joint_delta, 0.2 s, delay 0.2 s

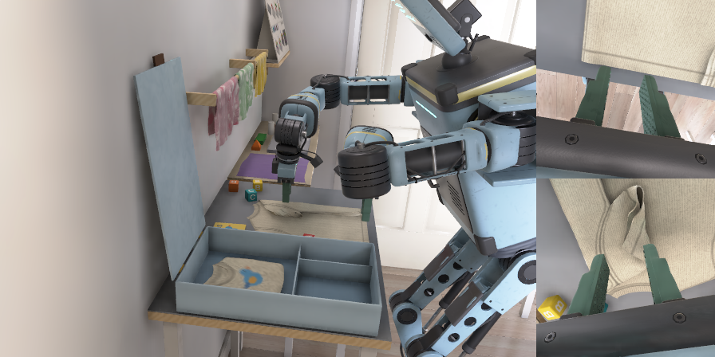R joints 110 15 -99 86 -96 90 -100, 504 -70 75, -2 -18 -98, 14 97 -19, 35. L joints 106 20 -100 130 -105 83 -76, 288 35 72, -1 -4 -100, -14 -99 4, 30. Torso joints 430. Base. Camera 573 1206 648, -1 -92 -38, -100 0 4

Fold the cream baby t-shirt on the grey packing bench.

R475570472551466476491500 L492519457500467491487500 B500500500
